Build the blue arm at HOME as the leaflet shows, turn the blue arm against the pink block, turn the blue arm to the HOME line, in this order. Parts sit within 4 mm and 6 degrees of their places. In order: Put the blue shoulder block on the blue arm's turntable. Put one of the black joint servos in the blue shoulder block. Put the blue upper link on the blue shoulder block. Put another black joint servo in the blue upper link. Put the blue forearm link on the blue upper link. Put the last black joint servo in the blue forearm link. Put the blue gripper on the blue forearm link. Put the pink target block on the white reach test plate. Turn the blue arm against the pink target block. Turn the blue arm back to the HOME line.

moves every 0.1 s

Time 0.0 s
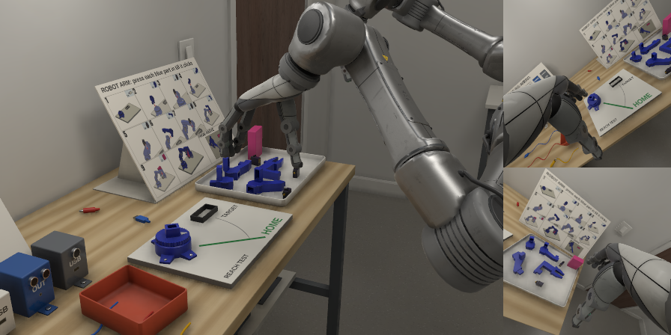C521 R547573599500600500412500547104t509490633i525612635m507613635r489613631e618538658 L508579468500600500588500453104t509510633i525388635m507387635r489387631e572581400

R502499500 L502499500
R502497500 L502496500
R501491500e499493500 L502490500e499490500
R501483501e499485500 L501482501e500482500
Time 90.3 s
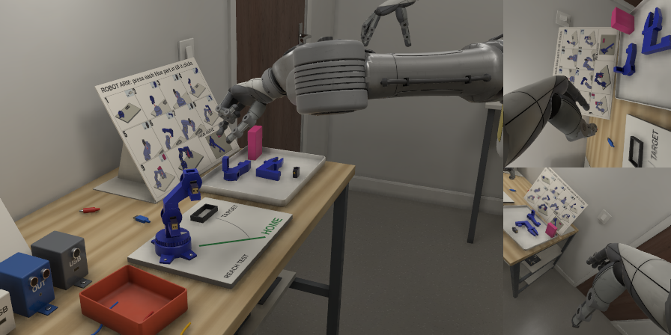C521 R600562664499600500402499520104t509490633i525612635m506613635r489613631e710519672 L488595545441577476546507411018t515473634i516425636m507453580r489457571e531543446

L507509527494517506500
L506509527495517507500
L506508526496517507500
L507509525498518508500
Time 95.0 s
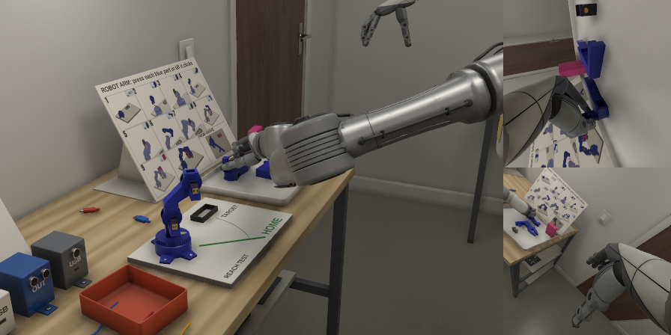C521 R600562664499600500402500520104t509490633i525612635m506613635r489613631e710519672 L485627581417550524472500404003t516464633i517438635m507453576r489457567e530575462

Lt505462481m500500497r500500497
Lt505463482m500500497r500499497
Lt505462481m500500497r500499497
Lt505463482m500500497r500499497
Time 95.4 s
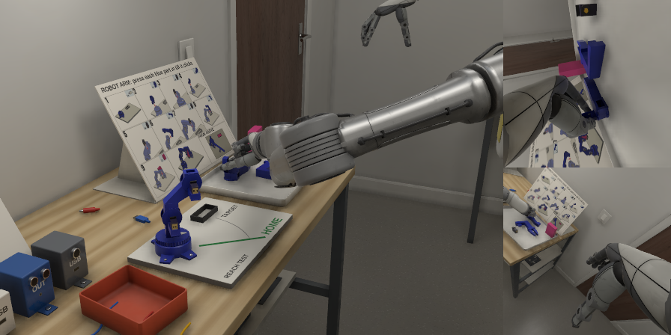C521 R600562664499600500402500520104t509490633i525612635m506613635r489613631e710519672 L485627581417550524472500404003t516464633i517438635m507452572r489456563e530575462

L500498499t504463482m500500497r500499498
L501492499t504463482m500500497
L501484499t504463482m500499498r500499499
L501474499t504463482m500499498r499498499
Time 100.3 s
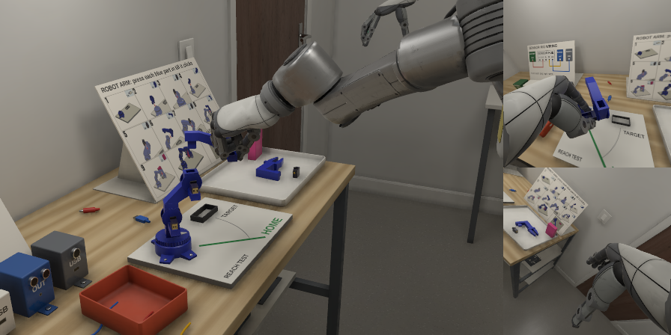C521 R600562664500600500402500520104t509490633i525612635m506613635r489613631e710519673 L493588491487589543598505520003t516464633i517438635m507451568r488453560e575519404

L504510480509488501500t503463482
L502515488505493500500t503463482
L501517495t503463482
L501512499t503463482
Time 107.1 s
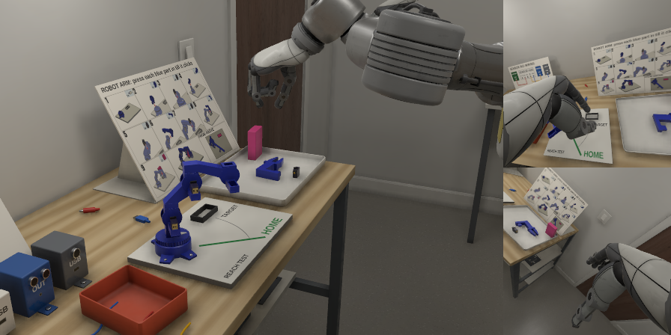C521 R600562664500600500402500520104t509490633i525612635m506613635r489613631e710519673 L511570526498596529600503498010t515468634i516431635m507453581r489456571e552530418

L518499554495506500500e451520556
L518499553495506500500e457515561
L519499553495506500500
L519499552495506500500
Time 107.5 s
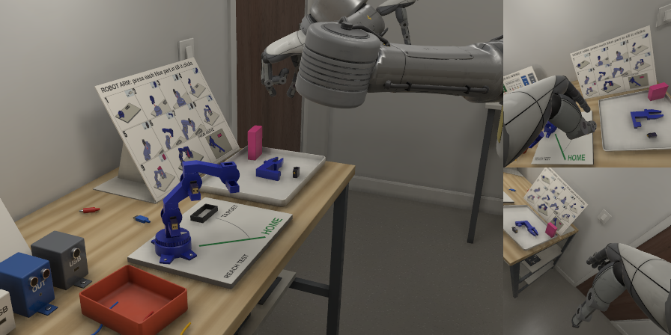C521 R600562664500600500402500520104t509490633i525612635m506613635r489613631e710519673 L519570548500598521599502489010t515469634i516431635m507453581r489456571e533537443

L519500552495506500500
L518505550495507500500
L517516547494507500500
L514529539494507501500e492514550
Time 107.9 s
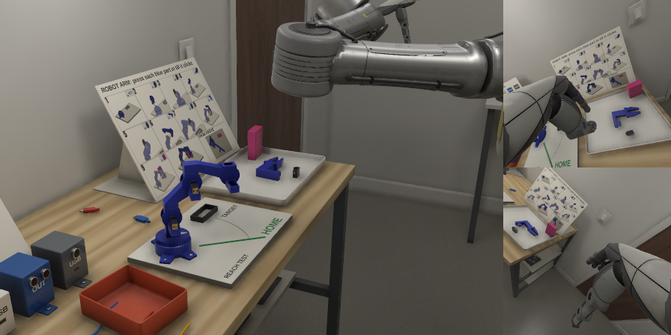C521 R600562664500600500402500520104t509490633i525612635m506613635r489613631e710519672 L526575569502599512598501480010t515469634i516431635m507453581r489456571e524540470

L511540530495507501500e495521536
L509547524495507502500e497525530
L508549522495508502500
L508550520495507501500
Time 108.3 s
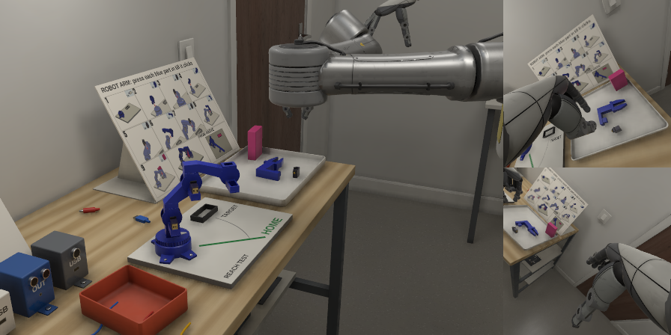C521 R600562664500600500402500520104t509490633i525612635m506613635r489613631e710519672 L529592579501600504596501470011t515469634i516431635m507453581r489456571e523549484

L506551517496506501500
L504548511498504501500e503528513
L502541503e503524504
L501527498
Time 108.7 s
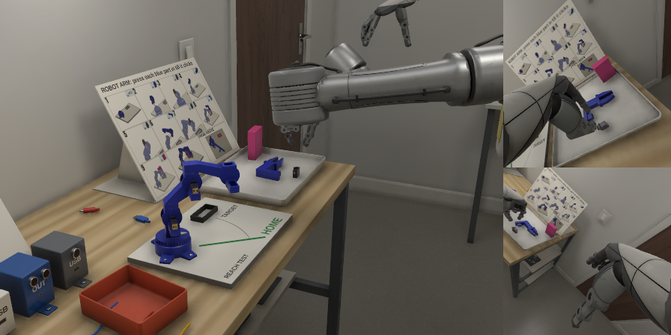C521 R600562664499600500402499520104t509490633i525612635m506613635r489613631e710519672 L531613584500600499594500465011t515469634i516431635m507453581r489456571e524560491

L500513497
hold
hold
hold
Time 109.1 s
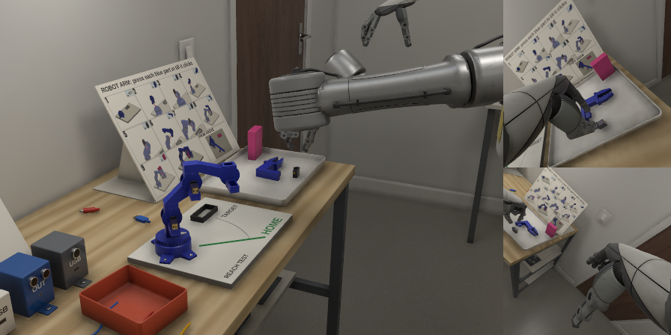C521 R600562664499600500402499520104t509490633i525612635m506613635r489613631e710519672 L530615584500600500594500465011t515469634i516431635m507453581r489456571e524562490

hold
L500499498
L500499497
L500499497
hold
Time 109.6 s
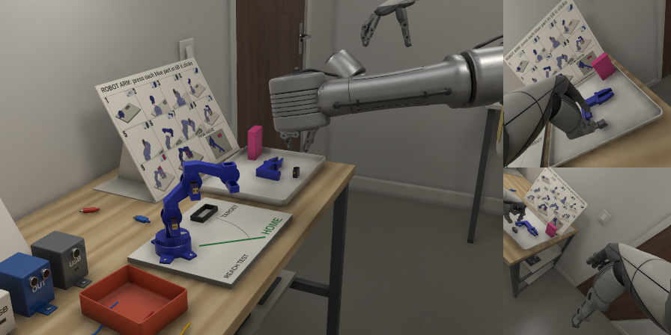C521 R600562664499600500402500520104t509490633i525612635m506613635r489613631e710519672 L530615584500600500594500465011t515469634i516431635m507453581r489456571e524562490

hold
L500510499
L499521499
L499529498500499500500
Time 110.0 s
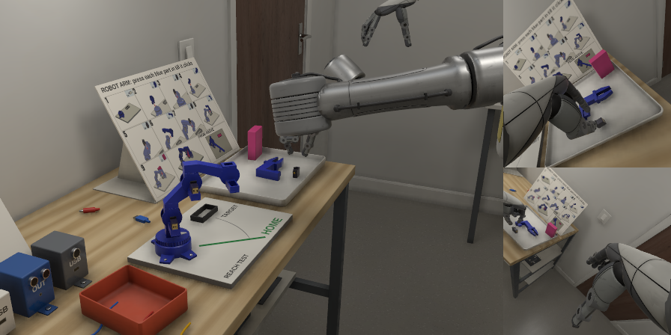C521 R600562664499600500402499520104t509490633i525612635m506613635r489613631e710519672 L530619584500600500594500465011t515469634i516431635m507453581r489456571e525565490

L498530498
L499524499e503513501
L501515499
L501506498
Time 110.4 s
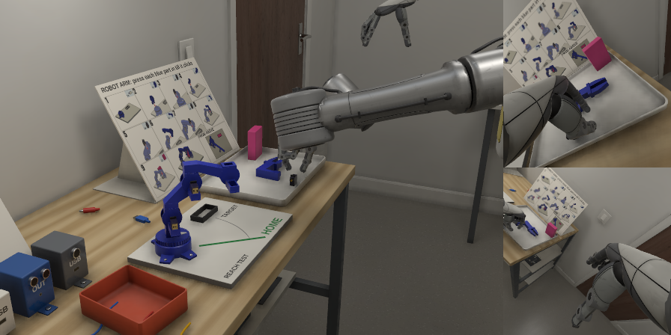C521 R600562664499600500402499520104t509490633i525612635m506613635r489613631e710519672 L530630584500600500594500466011t515469634i516431635m507453581r489456571e526571490

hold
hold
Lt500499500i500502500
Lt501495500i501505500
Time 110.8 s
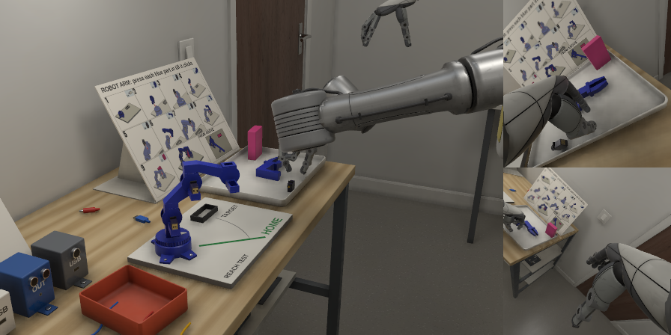C521 R600562664499600500402499520104t509490633i525612635m506613635r489613631e710519672 L530630584500600500594500466011t515469634i516431635m507453581r489456571e526571489

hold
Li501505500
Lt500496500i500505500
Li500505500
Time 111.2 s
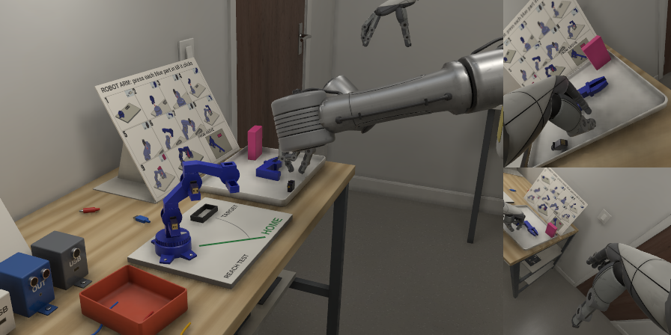C521 R600562664499600500402499520104t509490633i525612635m506613635r489613631e710519672 L530630584500600500594500466002t516464634i517437636m507453581r489456571e526571489

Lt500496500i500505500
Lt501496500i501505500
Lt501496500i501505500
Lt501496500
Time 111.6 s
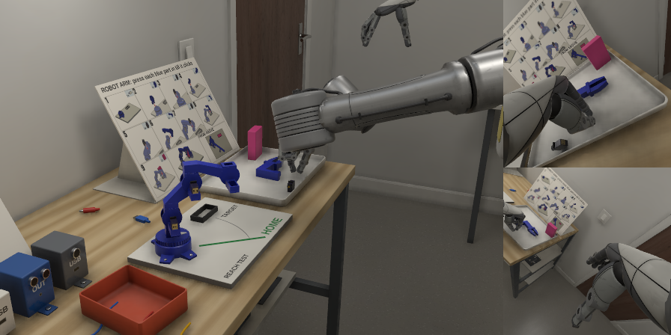C521 R600562664499600500402500520104t509490633i525612635m506613635r489613631e710519672 L530630584500600500594500466000t517459634i518442636m507453581r489456571e526571489

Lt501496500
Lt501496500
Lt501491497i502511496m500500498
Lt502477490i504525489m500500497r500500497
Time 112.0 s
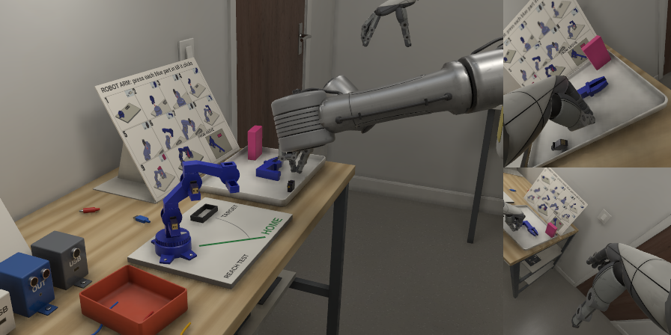C521 R600562664499600500402500520104t509490633i525612635m506613635r489613631e710519672 L530630584500600500594500466000t517456635i518444636m507453580r489456571e526571489

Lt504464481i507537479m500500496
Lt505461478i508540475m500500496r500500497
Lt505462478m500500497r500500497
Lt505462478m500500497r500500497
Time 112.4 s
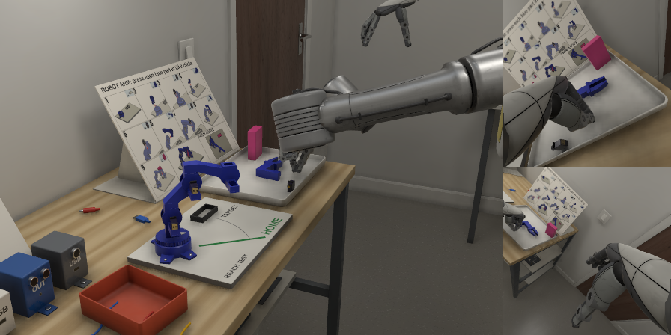C521 R600562664499600500402500520104t509490633i525612635m506613635r489613631e710519672 L530630584500600500594500466000t518455634i518446635m507453575r489456567e526571489

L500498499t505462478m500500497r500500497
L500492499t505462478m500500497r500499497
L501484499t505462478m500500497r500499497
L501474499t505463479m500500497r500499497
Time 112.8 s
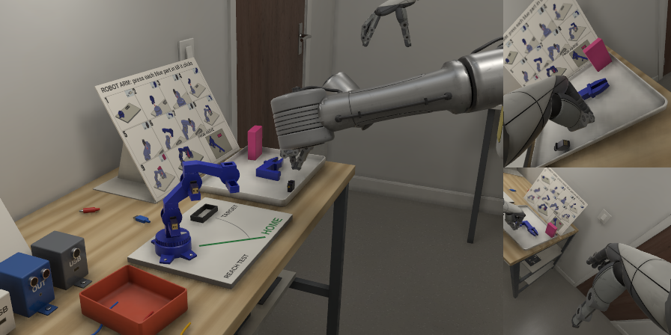C521 R600562664499600500402500520104t509490633i525612635m506613635r489613631e710519672 L530627584500600500594500466000t518454634i518446635m507453572r489455563e525570489

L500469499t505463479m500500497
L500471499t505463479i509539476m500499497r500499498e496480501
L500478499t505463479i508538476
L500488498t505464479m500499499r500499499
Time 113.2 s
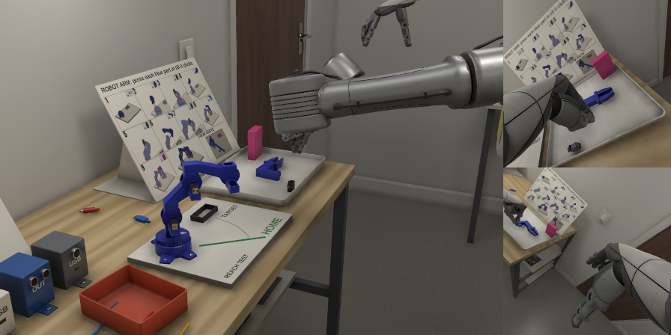C521 R600562664499600500402500520104t509490633i525612635m506613635r489613631e710519672 L529616584500600500594500466000t518455634i518446635m507452568r489454561e524563490

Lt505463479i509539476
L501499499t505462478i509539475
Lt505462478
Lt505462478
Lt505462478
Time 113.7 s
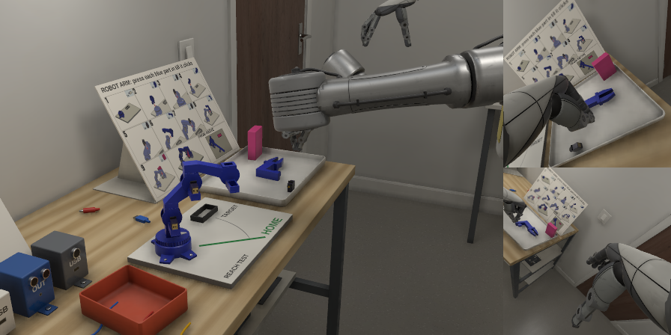C521 R600562664499600500402499520104t509490633i525612635m506613635r489613631e710519672 L530615584500600500594500466000t518455634i518446635m507452568r489454560e524562490

L499500492t504466482i508535479r500500501
L496502480t501484492i503517491m500501505r500501504
L493504465t499505499i499492500m500499508r500500507
L491506453t498512500i498486500m500501511r500502509
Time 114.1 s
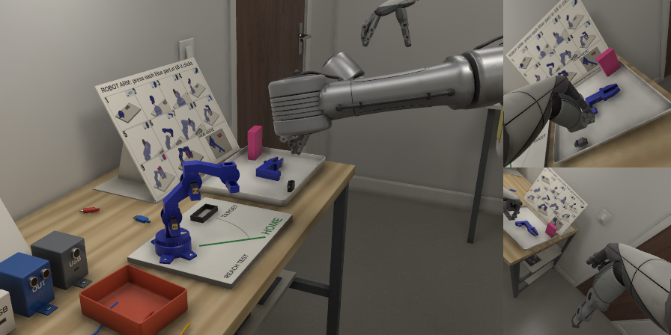C521 R600562664499600500402499520104t509490633i525612635m506613635r489613631e710519672 L528616576500600500594500466000t518455633i520444635m507453572r489455564e524562482

L491506451t498512501i498487500r500502507e504496452
L492505459i498491501m500500502
L495503473i499497500m500500501
L498502487
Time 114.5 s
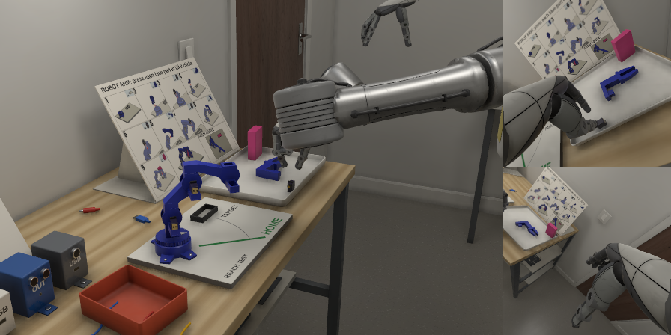C521 R600562664499600500402499520104t509490633i525612635m506613635r489613631e710519672 L525618560500600501594500466009t516467634i517432636m507452579r489457571e526561464

hold
hold
hold
hold
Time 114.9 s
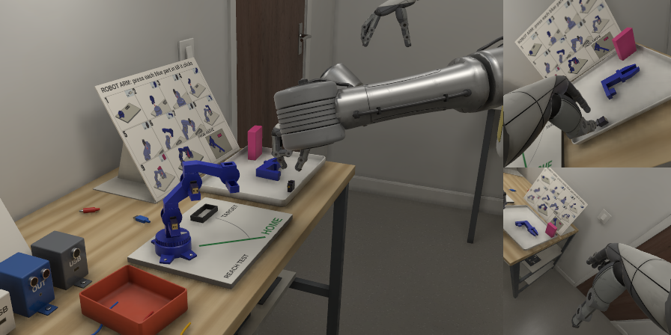C521 R600562664499600500402500520104t509490633i525612635m506613635r489613631e710519672 L525618559500600500594500466009t516467634i517432635m507453580r489457571e526561463

L500507499
L500515500
L500520500
L500519499
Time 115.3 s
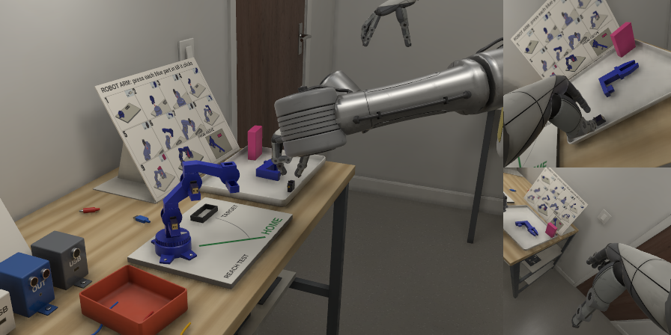C521 R600562664499600500402499520104t509490633i525612635m506613635r489613631e710519672 L525624560500600500594500466009t516467634i517432635m507453580r489457571e527565464

L501515499
L501509499
L501504499
hold
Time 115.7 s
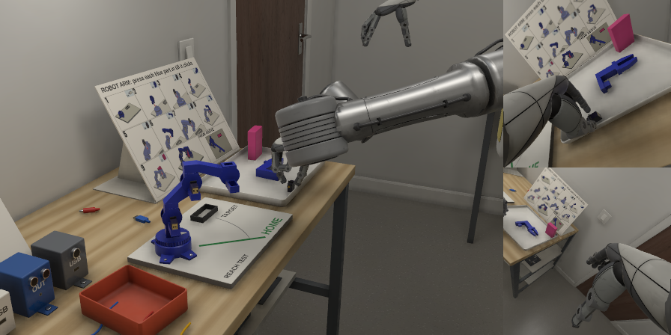C521 R600562664499600500402499520104t509490633i525612635m506613635r489613631e710519672 L525628560500600500594500466009t516468634i517432635m507453580r489457571e527568464

hold
Lt500499500
Lt500500501i500504500
Lt500500501
Lt500499500
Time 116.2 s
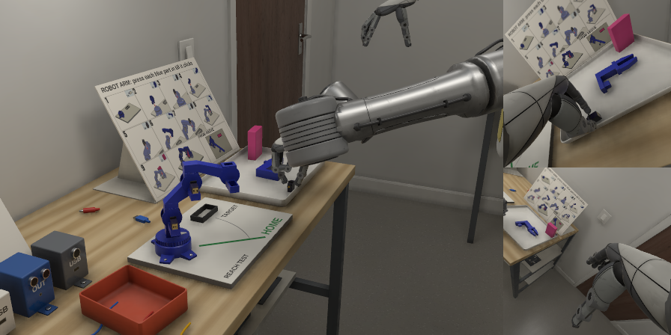C521 R600562664499600500402499520104t509490633i525612635m506613635r489613631e710519672 L525628560500600500594500466007t515468635i517435635m507453580r489457571e527568464

Lt500500499i500504500
Li500504500
hold
Li501504500
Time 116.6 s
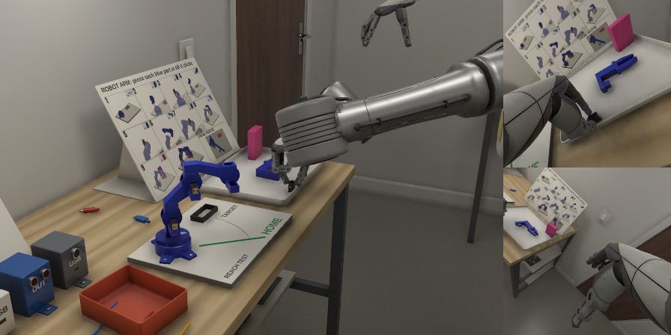C521 R600562664499600500402500520104t509490633i525612635m506613635r489613631e710519672 L525628560500600500594500466006t515468634i517439635m507453580r489457571e527568464

Li501504500
Lt500501500i501504500
Li500504500
Lt500496499i500503498
